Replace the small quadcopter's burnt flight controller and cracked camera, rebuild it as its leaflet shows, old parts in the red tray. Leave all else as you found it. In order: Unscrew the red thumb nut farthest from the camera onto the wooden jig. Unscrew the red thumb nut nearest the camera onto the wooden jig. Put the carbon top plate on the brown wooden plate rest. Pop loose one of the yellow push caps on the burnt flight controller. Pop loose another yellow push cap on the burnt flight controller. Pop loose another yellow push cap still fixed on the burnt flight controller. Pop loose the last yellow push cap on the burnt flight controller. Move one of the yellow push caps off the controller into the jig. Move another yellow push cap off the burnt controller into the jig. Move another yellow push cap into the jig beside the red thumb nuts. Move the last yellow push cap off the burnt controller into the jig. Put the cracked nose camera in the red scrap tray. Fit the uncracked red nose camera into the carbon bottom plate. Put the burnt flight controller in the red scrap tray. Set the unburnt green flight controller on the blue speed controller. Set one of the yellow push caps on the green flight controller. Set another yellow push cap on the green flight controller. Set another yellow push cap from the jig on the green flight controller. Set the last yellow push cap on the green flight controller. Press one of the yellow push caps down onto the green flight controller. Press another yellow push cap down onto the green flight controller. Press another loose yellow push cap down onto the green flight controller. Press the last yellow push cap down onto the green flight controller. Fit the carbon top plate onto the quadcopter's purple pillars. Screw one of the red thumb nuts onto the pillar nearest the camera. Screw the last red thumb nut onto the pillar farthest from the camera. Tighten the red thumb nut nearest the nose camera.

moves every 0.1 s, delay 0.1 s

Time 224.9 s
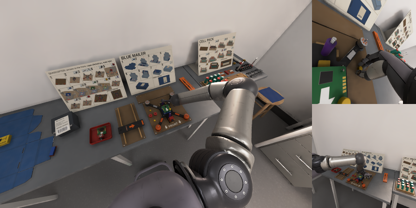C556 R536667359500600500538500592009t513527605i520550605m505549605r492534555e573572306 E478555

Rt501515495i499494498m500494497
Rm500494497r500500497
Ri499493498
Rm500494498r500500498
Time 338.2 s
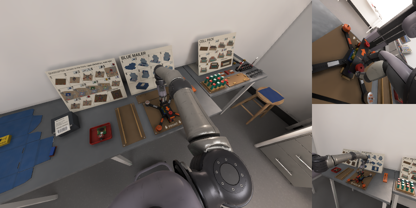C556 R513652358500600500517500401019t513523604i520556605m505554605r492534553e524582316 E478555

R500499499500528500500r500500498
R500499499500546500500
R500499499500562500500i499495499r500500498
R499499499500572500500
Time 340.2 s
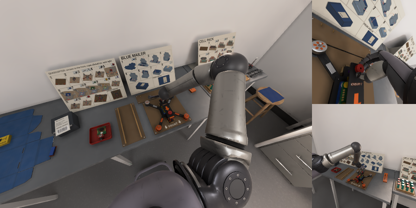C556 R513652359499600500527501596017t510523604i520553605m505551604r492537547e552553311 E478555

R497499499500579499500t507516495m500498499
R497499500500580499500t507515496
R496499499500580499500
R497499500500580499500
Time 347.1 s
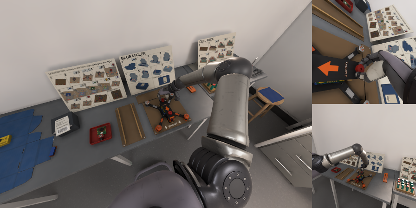C556 R512653359500600500407500536018t511522604i520553605m505553605r492536547e559555309 E478555

R500499499500580500500
R500499499500579499500
R500499499500579499500t505515496i499495498
R500499499500579499500
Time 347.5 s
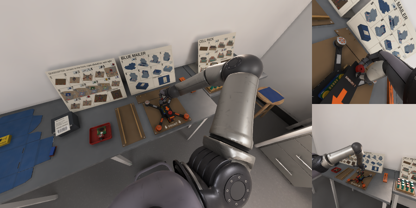C556 R512652359499600500467500594018t510522604i520553605m505553605r492536547e560553308 E478555

R499499499501579499500
R499499499501579498500
R498499499500579498500
R498499499500579499500
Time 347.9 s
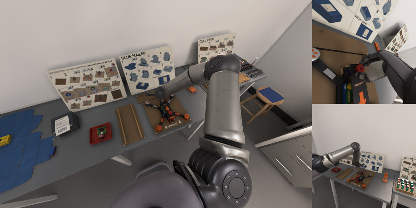C556 R513653359499600500549500587018t512522604i520553605m505553605r492536547e548555312 E478555

R497499499500580500500
R497499499500580500500
R497499499500580500500
R497499499500579500500t504516496
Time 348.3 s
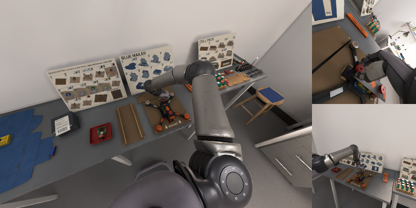C556 R513653359500600500598500521018t512522604i520553605m505553605r492536547e536562315 E478555

R497499499500579500500
R498499499500579500500
R498499499500580500500
R499499499501580500500
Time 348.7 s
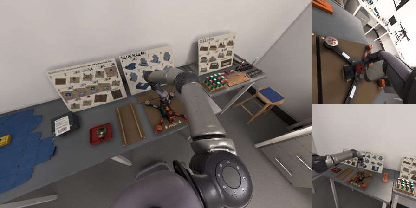C556 R513653358500600500580500440018t512524604i520555605m505554605r492536547e529575316 E478555

R499499499500579500500
R499499499500577500500t502510498i499494499m500496499
R500499499500568500500t500503500i500498500m500499500
R500499498500552500500t500499500i500501500m500501500
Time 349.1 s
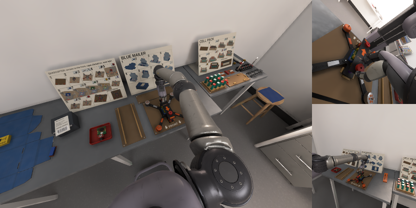C556 R513653358500600500508500400018t513524604i520555605m505554605r492536547e530585316 E478555

R500499499500521500500t500498500i500502500m500502500
R499499499500490500500t501497500i500504500m500503500
R498499499500459500500t501496500i500505500m500505500
R498499499500439500500m500505500r500499504
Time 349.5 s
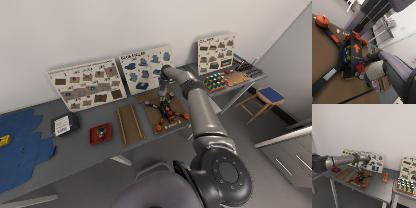C556 R512653358500600500472500404023t512521605i521557606m504556605r492536547e537584316 E478555

R499498499500428500500i499502500r500498505
R500498499500423500500m501501500r500498506
R500498500500421499500r500499504
R500498499499420499500r500500503
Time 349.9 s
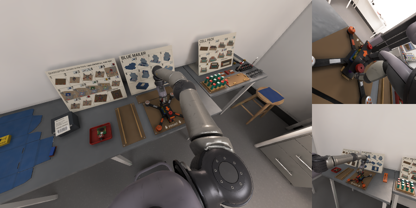C556 R513653358499600501539501408030t513518605i520561606m505561605r492534552e529582316 E478555

R500498499499420499500r500500502
R500498499499421499500
R499498498500421500500r500500501
R499499498500421500500
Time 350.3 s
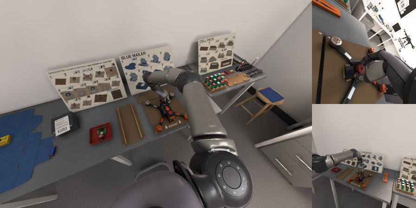C556 R513653359500600500595500470030t513518605i520561606m505561605r492534555e532571316 E478555

R498499498500420500500
R498499497499420500500
R498499497499421500500
R498499496499421500500
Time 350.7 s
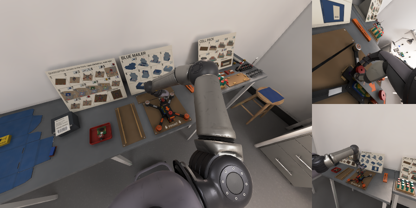C556 R513652359500600501585500552031t513518605i520561606m505561605r492534555e541560314 E478555

R498499496500421500500
R498500496500421500500
R498500496500421500500
R498500497500420500500
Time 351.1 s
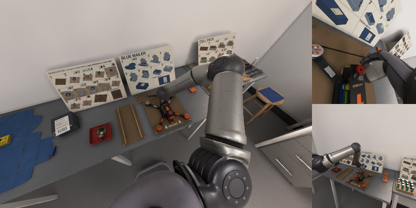C556 R512652359500600500517500598031t513517605i520561606m505561605r492534555e554554310 E478555

R499499498500420500500
R501499499500420500500
R502499499500421500500
R502499499500421500500e485514511
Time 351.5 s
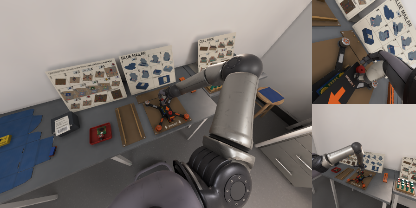C556 R511653359500600500437500578031t513517605i520561606m505561605r492534555e561552307 E478555

R502499499500421500500
R501499499500421500500
R501499499499421500500
R501499498499421500500
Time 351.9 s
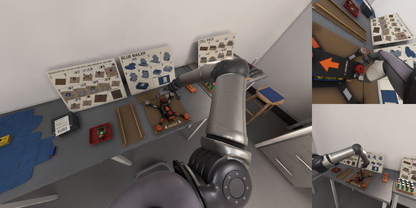C556 R512653359500600501400500504031t513517605i520561606m505561605r492534555e555558311 E478555

R501499498499421499500
R500498497499421499500
R499498497499421499500
R499498497499423499500t500506500i500494500m500495500
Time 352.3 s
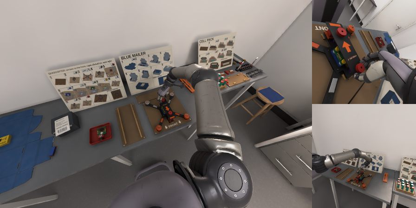C556 R513653359500600501432501427031t513517605i520561606m505561605r492534555e541571316 E478555

R498498498498432500500
R498498498498445500500t500506500i500494500m500495500
R499498498499465500500t500505500i500499500m500495500
R499499499t499501499i500497499m500499499
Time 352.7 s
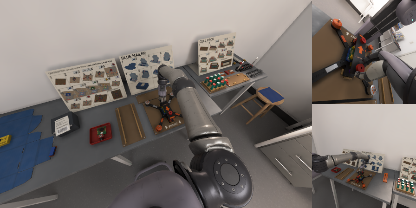C556 R513653358500600500500500400021t513522605i520556606m505557605r492534555e527582316 E478555

R499499499t499507498i500495499m500498499r500500499
Rt499511497i499493498m500496498r500500497
R499499499500499499500
Rm500495498r500500498
